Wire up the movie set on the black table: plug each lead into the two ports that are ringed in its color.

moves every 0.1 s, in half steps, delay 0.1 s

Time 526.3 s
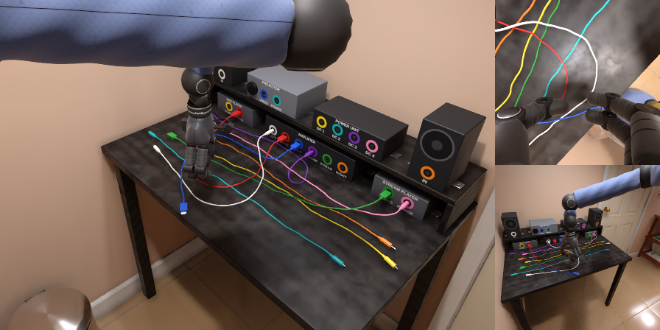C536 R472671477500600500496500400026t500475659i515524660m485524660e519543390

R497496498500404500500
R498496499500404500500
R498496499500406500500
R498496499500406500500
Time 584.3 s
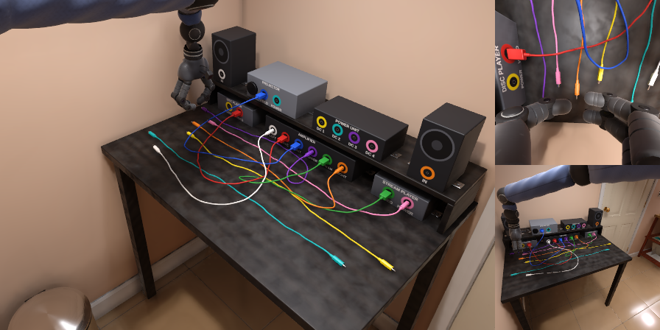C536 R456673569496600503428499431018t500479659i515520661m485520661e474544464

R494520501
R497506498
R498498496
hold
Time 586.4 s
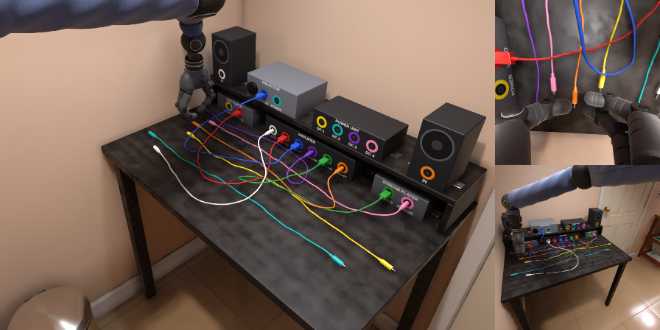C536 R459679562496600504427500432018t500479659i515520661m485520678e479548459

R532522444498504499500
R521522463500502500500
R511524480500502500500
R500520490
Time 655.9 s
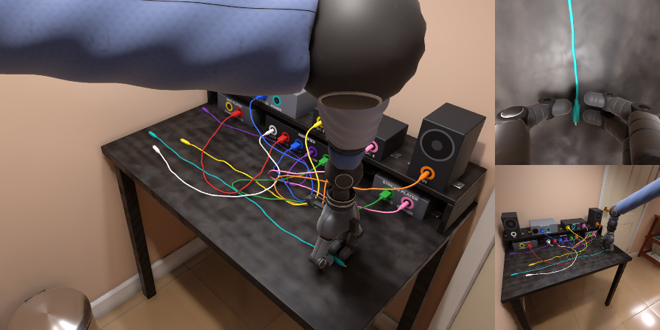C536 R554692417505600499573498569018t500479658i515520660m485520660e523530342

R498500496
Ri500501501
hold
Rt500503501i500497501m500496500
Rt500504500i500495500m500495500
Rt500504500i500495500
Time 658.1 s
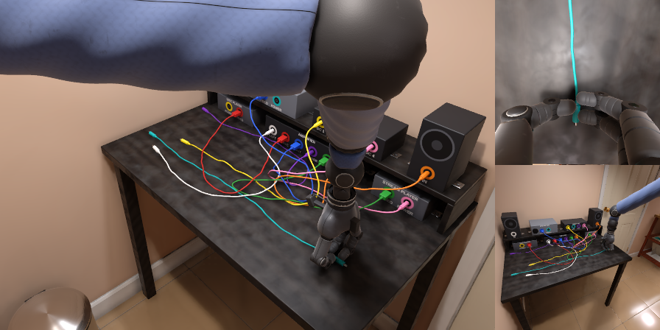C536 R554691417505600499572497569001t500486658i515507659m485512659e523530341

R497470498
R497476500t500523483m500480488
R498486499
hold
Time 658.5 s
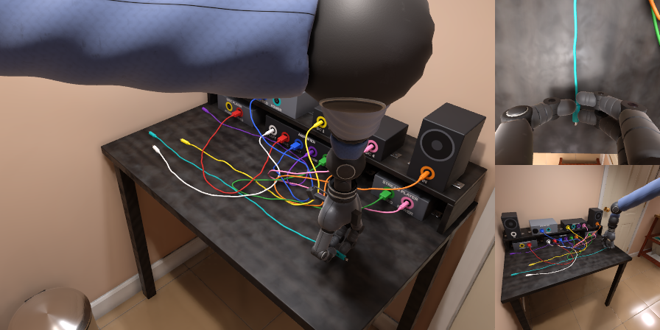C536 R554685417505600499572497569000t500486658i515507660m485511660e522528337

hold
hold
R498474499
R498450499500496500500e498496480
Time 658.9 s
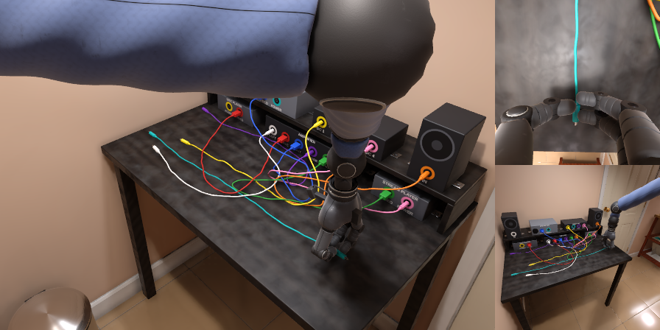C536 R554685417505600499572497569000t500486658i515507660m485511660e522528337

R497426498500488500500e494492472
R496410505500480500500e494486472
R496406525500474500500e498484493
R497416549497472500500e504490524
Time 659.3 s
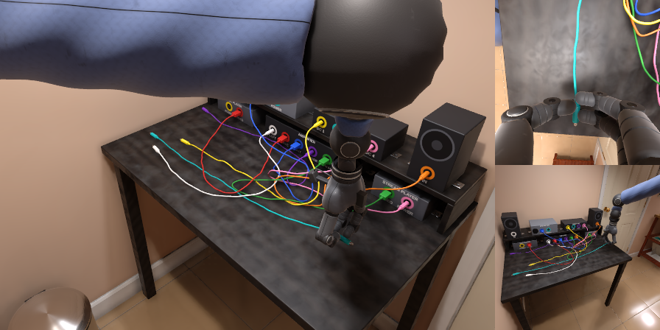C536 R554670417505600500566497575000t500486658i515505660m485511660e521525329

R497436572497468500500e510498549
R497456584499464502500t500524483i500481487
R498466580500464500500
R497472569500464500500
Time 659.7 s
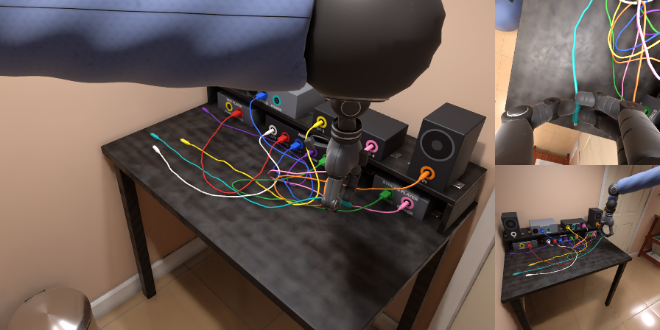C536 R554655433504600501543497590000t500487659i515506660m485511660e522524338

R496472560500462500500t500521485i500482489m500481489
R497472559500462500500t500518488i500485491m500484491
R497474559500464500500
R497476559500464500500t500520486i500483489m500483490e505516552
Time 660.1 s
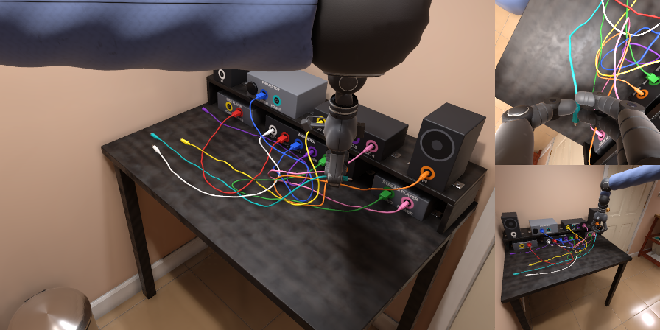C536 R553649447504600502516497599000t500487659i515506661m485511661e523524348

R497480559501462498500t500522484i500481487m500481488
R497482559501462498500t500524482i500480486m500479487
R497484556498464499500
R497486559500464500500
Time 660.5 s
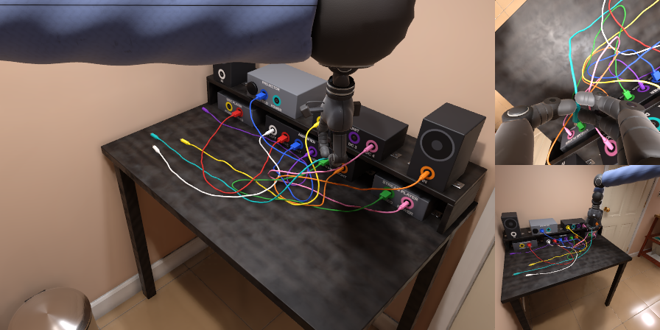C536 R553646461503600503487497599000t500487659i515505660m485511661e524526359

R496488560500464500500t500522484i500482488m500481488
R498490557500464500500t500519487i500485490m500484490
R498490557501464498500t500518488m500484491
R497492559501462498500t500520486i500483489m500482490
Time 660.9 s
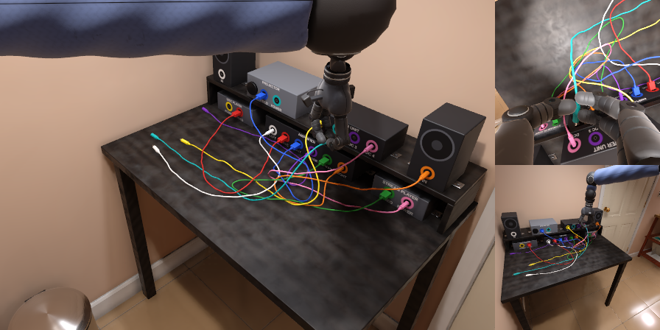C536 R553644473502600503464497593000t500487659i515505660m485511661e523528368

R497496559500462500500t500523484i500481488m500481488
R497506556500464500500t500525482i500480486m500479487
R499522550501470498500
R501536541501476498500
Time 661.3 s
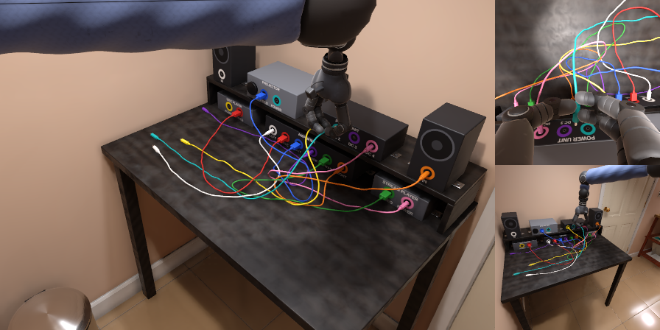C536 R553646488500600504436497577000t500487659i515505661m485511661e521531384

R503538522t500523483i500481487m500480487
R504530508501496498500t500525481i500479485m500478486
R500516500
R497506498t500522484i500481488m500480488
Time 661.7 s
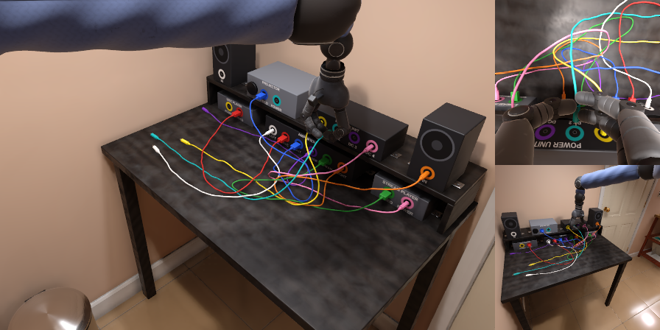C536 R554654493500600504430497571000t500487659i515505661m485511661e520534389

R498500496t500519487i500484490m500483490
hold
hold
hold
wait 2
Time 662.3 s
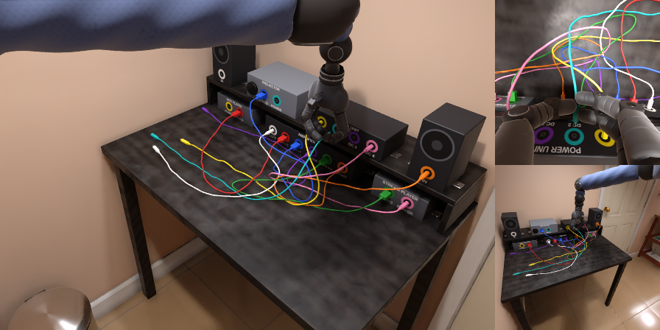C536 R554655492501600504430497571000t500487660i515505661m485511661e520534389

hold
R498494496
hold
hold
R497496498
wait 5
R503494502
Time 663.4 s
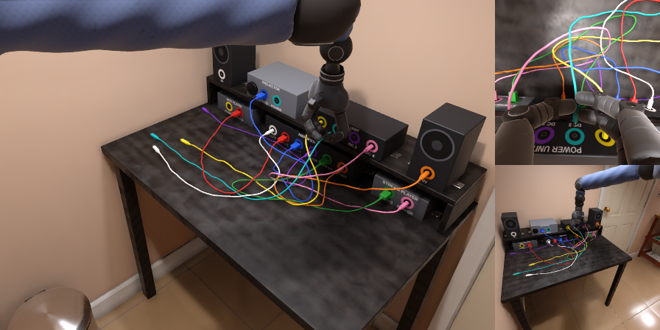C536 R554655492501600505430497571000t500487660i515505661m485511661e520534389

R508494509500502500500
R510496510
R510496510498502499500
R510494510
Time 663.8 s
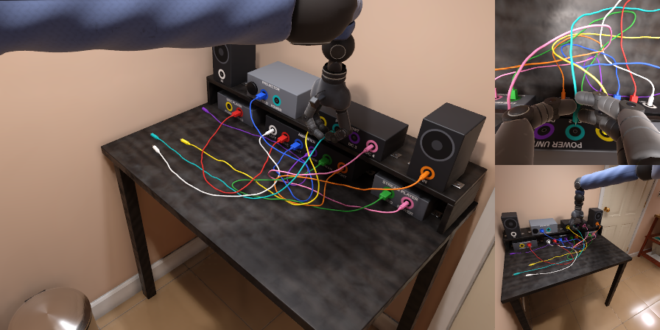C536 R556654494501600504431497572000t500487660i515505661m485511661e519535393

R508494509500502500500
R505498504
R502500501
R500500500
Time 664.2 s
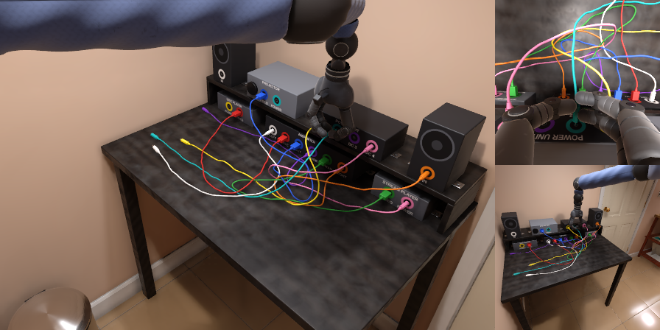C536 R558655496500600504432497573000t500487660i515505661m485511661e519535395

R500500500
R500500500
R498500499
R498498499
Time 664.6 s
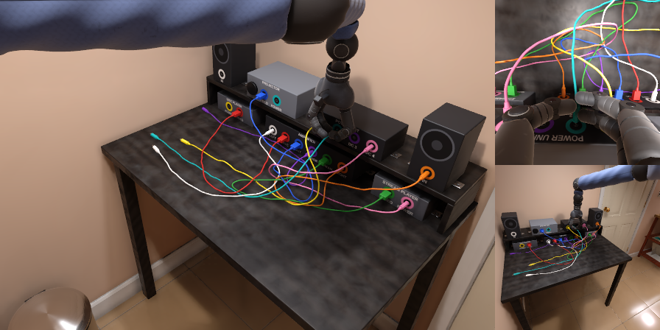C536 R559655497501600504432498573000t500487660i515505661m485511661e518536396

R500496500
R502494501t500520486i500483489
R503494502t500522484i500482487m500481488
R503496502t500524482i500480486m500479487
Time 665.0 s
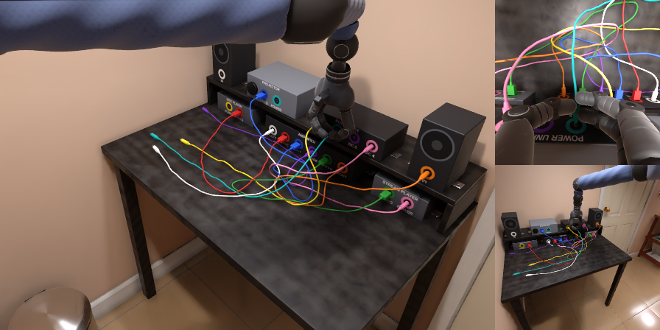C536 R559655497501600504432498573000t500487660i515505661m485511661e518536397

R502496501t500525481i500479485m500478486
hold
hold
hold
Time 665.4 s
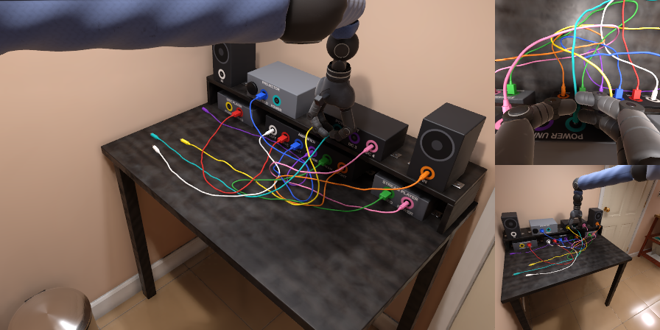C536 R559655497501600504432498573000t500487660i515505661m485511661e518536397

hold
R503496502
R506496505
R509496507
R509496507
R509496507
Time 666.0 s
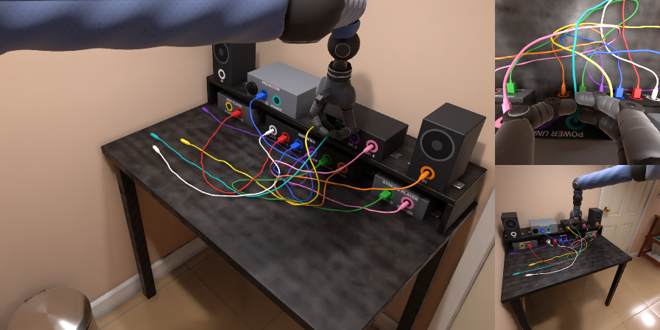C536 R560655498501600504432498573000t500487660i515505661m485511661e517537399

R513496510
R516496512
R516498515
R518498516
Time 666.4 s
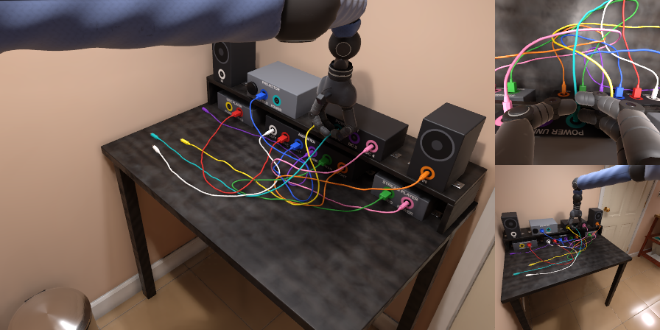C536 R560655498500600503431498573000t500487660i515505661m485512661e517537401

R517498514
R500500500
R500498500
hold
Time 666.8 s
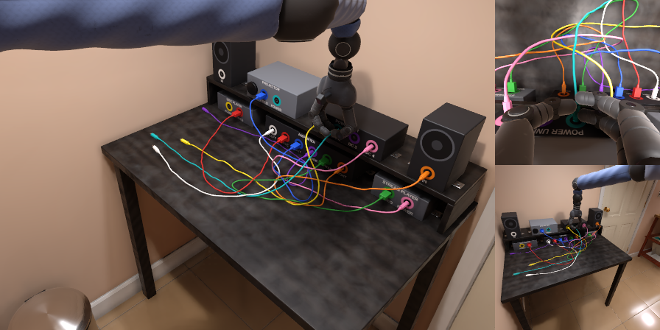C536 R560655498501600504432498573000t500487659i515505661m485512661e517537399

hold
hold
hold
hold
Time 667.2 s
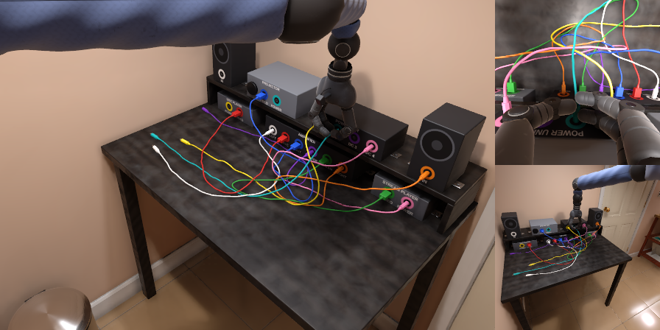C536 R560655498501600504432498573000t500487660i515505661m485511661e518537399

R497496498
hold
hold
hold
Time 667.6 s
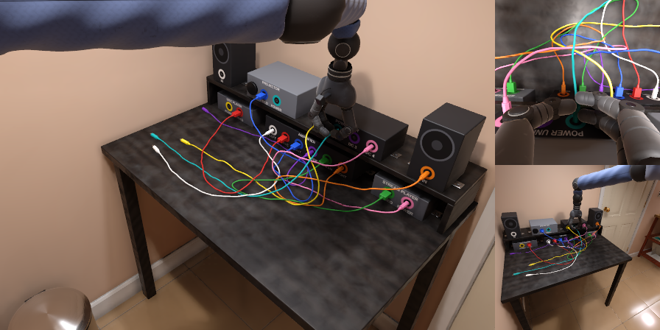C536 R560655498501600504432498573000t500487660i515505661m485511661e518536398

R497494498
hold
hold
hold
hold
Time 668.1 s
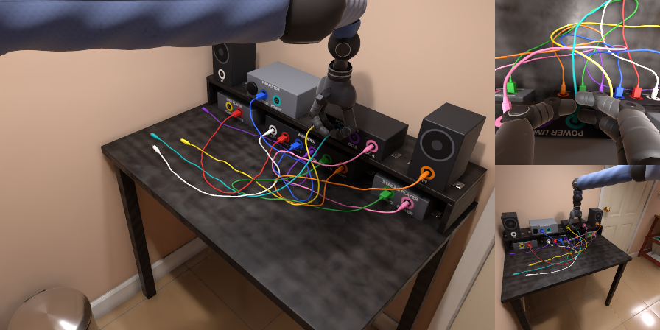C536 R560655498501600504432498573000t500487660i515505661m485511661e518536398

Rt500520485i500485489m500483489
Rt500507494i500499495m500495495
Rt500495498i500512498m500506498
Rt500492499i500514499m500508499
Rt500491500i500513500m500509500
Rt500495501i500506501m500505501
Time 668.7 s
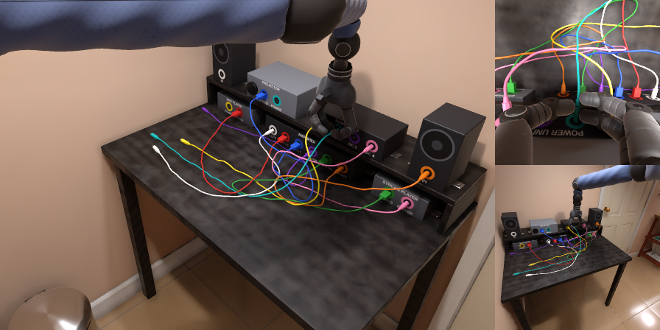C536 R560655498501600504432498573013t500481658i515517659m485517659e518536398

Ri500501501m500501501
Rt500501500
R494482495i500499500m500499500
R485462493
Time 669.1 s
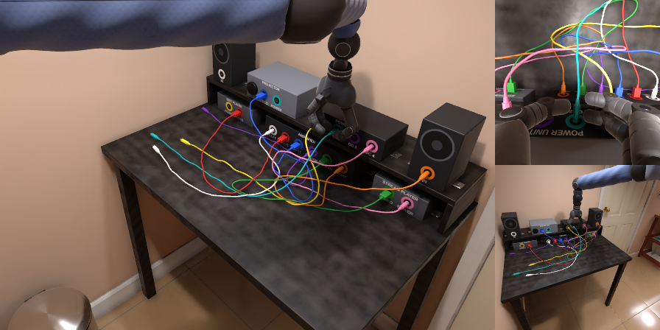C536 R560655498501600504432498573019t500478659i515520660m485520660e518536398

R460450502
R431452517503502500500
R415464537
R409476550503500500500
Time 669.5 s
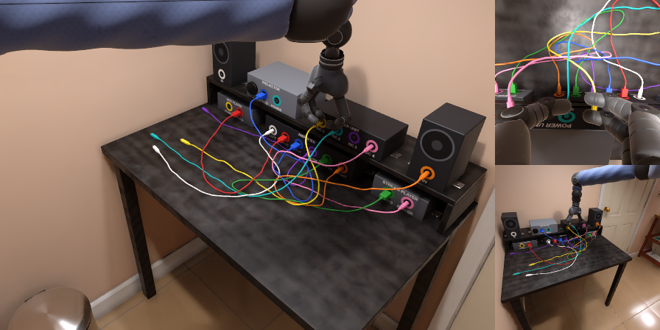C536 R550645501501600506432497573018t500479658i515520660m485520660e519534394

R409486563503500500500
R414490567504500498500
R417494572
R419496574504502501500
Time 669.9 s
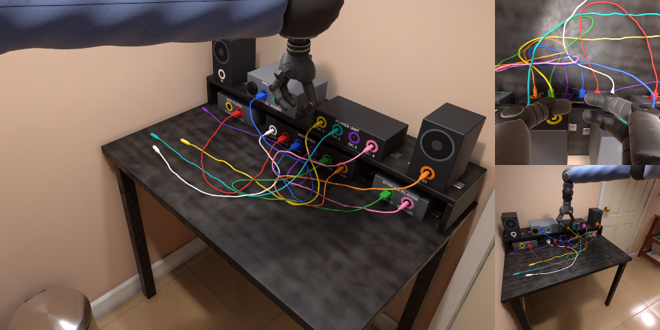C536 R531643515503600508432496573018t500479658i515520660m485520660e516536404

R419496576506502499500e474510566
R422496576e468508569
R422494579504500498500
R422496576506500499500
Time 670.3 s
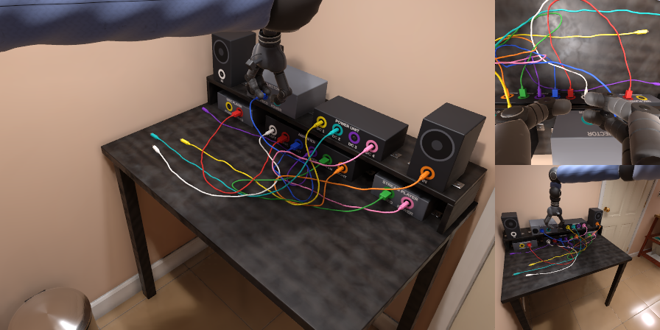C536 R515643531503599510433495574018t500479658i515520660m485520660e512537415

R422496576506502499500
R422494576
R421496578504500498500
R422500579507500498500
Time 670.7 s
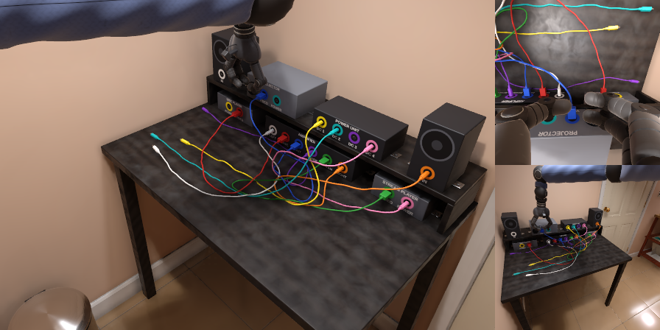C536 R496643551504599513433493574018t500479658i515520660m485520660e501541434

R426510577e444516578
R431522578504502498500e436518577
R436538577504502498500e431524578
R446554572504500498500
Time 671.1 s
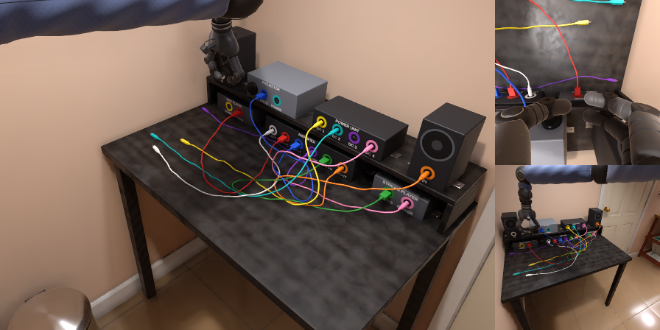C536 R481647569505599516434491575018t500479658i515520660m485520660e488544450

R457566568506500499500
R467576561
R476578550504500498500
R481570541
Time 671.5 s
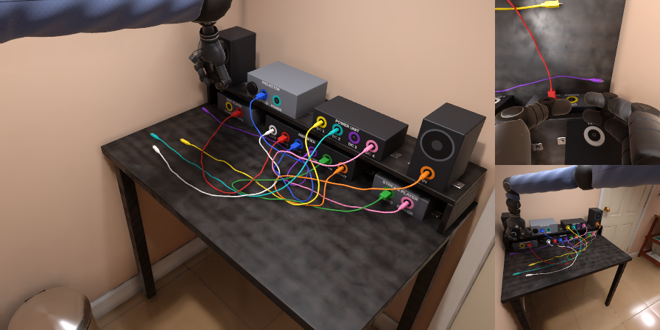C536 R472663584505598517434490575018t500479658i515520660m485520660e472553464

R489554524504500498500
R493536509
R500518497
hold
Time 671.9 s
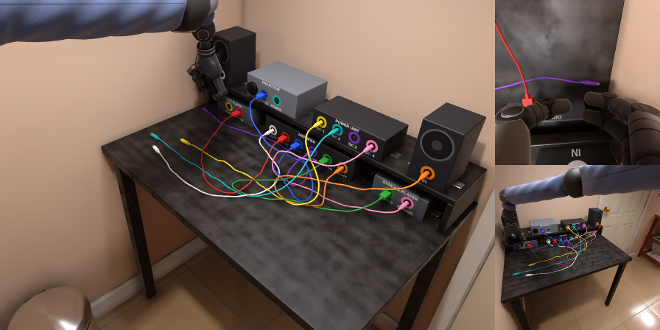C536 R470674589506598518434490575018t500479658i515520660m485520660e466557468

R500496497
hold
hold
hold
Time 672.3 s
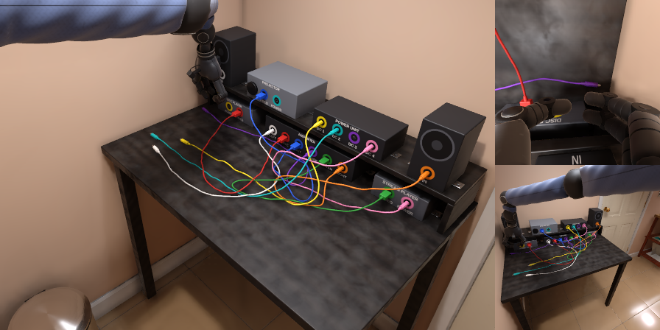C536 R470675589506598519434489574018t500479658i515520660m485520660e466558468

hold
hold
hold
Rm500488503
hold
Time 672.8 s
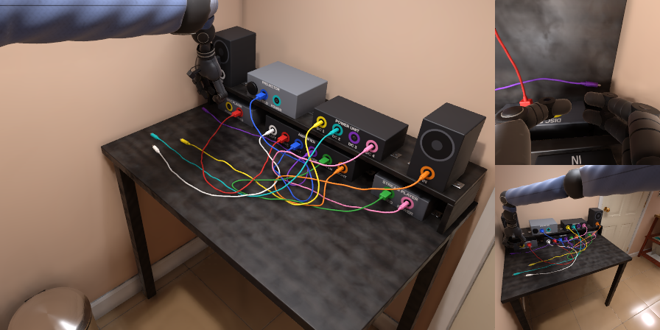C536 R470675589506598519434489574018t500479658i515520660m485520660e466558467

Rm500489503
Rm500497505
Rm500502506
Rm500505506
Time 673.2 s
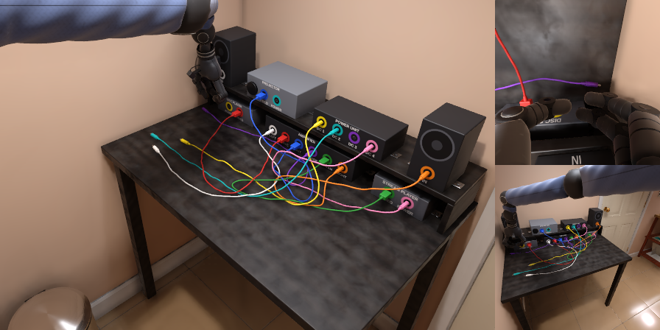C536 R470675589506598519434489574013t500479658i515520660m485509667e466558467

Rm500506506
Rm500506506
Rm500506506
Rm500505504
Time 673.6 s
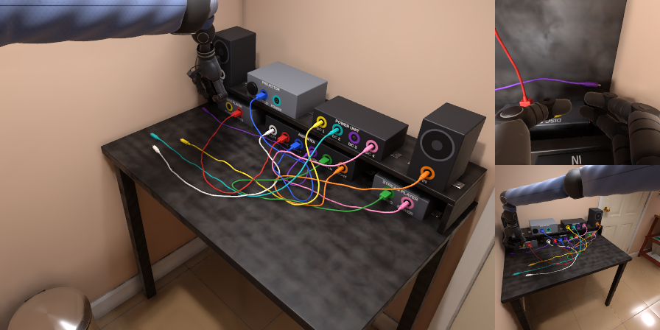C536 R470675589506598519434489574016t500479658i515520660m485516675e466558467

hold
hold
R494506495504504501500
R489520494506508502500
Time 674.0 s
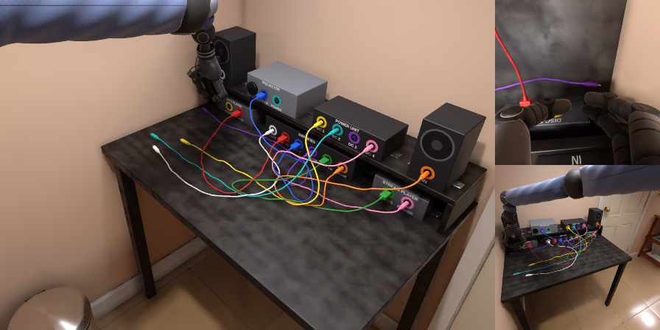C536 R470676589506598520435488575018t500479658i515520660m485520678e467559467

R487534494506510505500
R485540496506510505500
R490534497505508504500
R492524497
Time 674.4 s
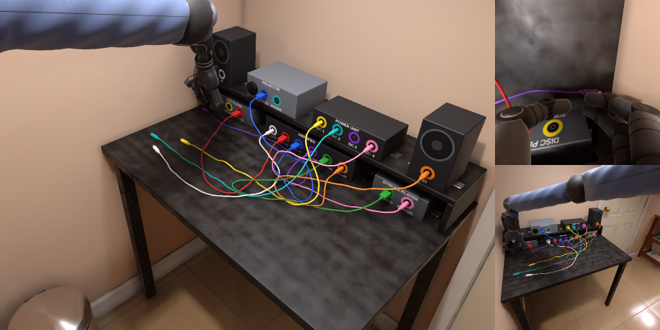C536 R467684589504597523440484579018t500479658i515520660m485520678e468563465

R494516498
R494514498503500500500
R487506490e495506503
R481500482
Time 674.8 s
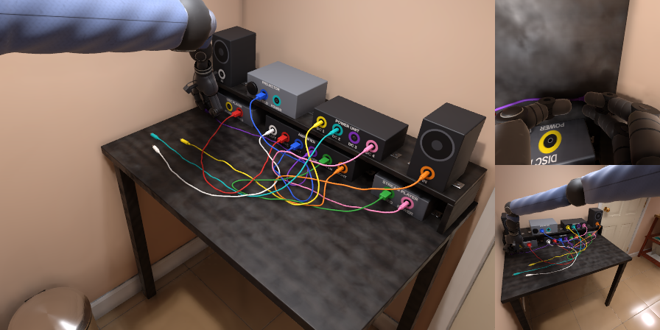C536 R466688589504597524441483579018t500479658i515520660m485520677e467566465

R476496479503500502500m500501501
R476498479506500505500
R478498480508500506500
R476498481506500505500
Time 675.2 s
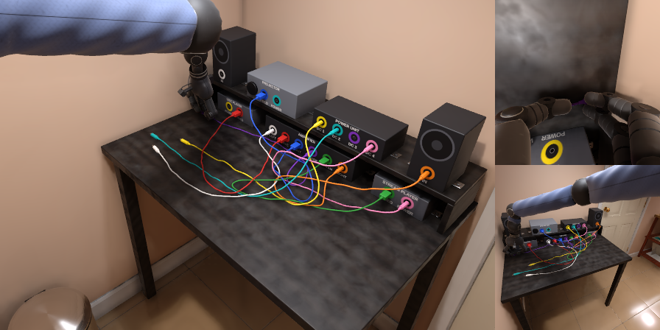C536 R462688585502596527442479579019t500479658i515520660m485521678e472566460

R475498480505498504500
R476496481
R486496489m500499499
hold
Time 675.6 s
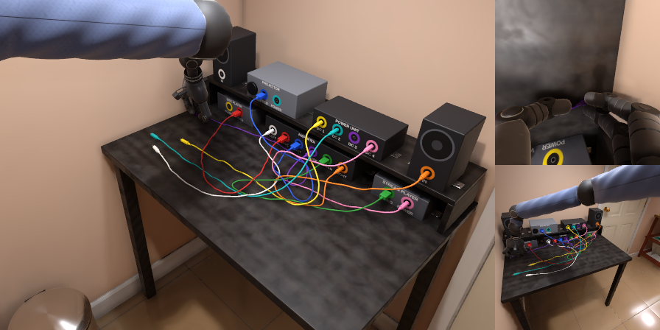C536 R457688582500595530442476578019t500479658i515520660m485521678e478567455

hold
hold
hold
hold
